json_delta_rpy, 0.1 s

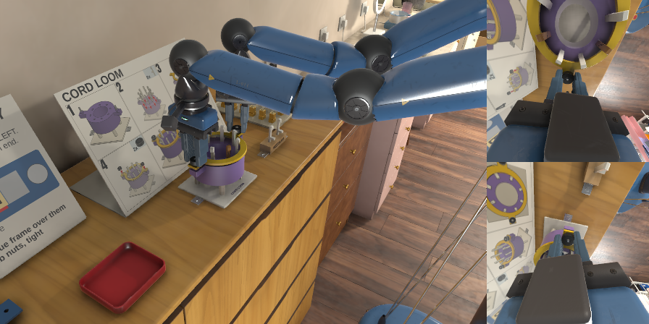R 679 4 1155, 0 0 -100, -100 -7 0, 24. L 733 160 1155, 0 0 -100, -94 35 0, 22. Camera 464 869 1676, 18 -80 -58, -97 -23 2

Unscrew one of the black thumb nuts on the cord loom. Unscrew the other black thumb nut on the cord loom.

{"right": {"position": {"x": 0.1, "y": -0.4, "z": 0.1}, "rotation": {"roll": -0.2, "pitch": 0.0, "yaw": 12.0}, "grip": 0.15}, "left": {"position": {"x": 0.0, "y": 0.2, "z": 0.0}, "rotation": {"roll": 0.0, "pitch": 0.2, "yaw": 12.0}, "grip": 0.15}}
